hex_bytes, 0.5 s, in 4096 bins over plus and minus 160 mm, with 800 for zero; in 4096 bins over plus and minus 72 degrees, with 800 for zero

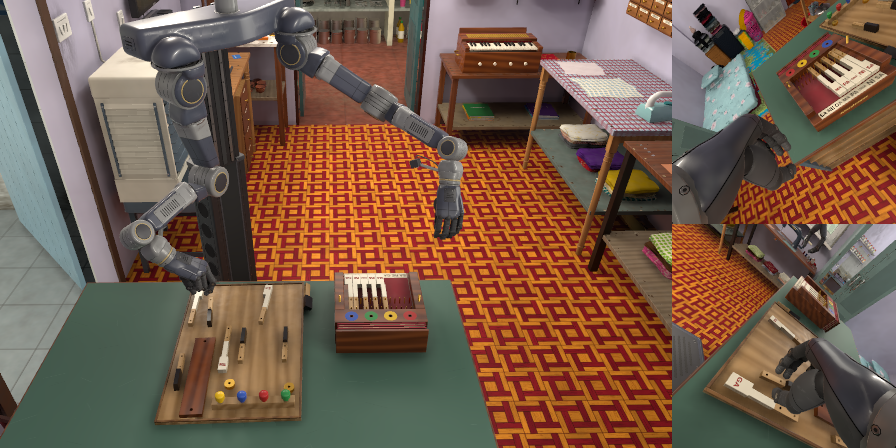R -379 995 1135, 7 100 0, 100 -7 3, 20, tips 15 29 125, 24 64 126, 7 65 126, -10 40 66, -22 39 60. L 292 899 1283, -7 99 12, 3 -12 99, 20, tips 15 -29 124, 21 -64 125, 4 -64 126, -12 -65 122, -28 -67 109. Base. Camera 1890, 0 56 83, 100 0 0

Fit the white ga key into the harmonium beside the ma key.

80379E866800800800D5C80282B7F97FA7D27F88007D97FA800800800800800800800800800800800800CB7800800800800800800800800800800800800800800800800800800
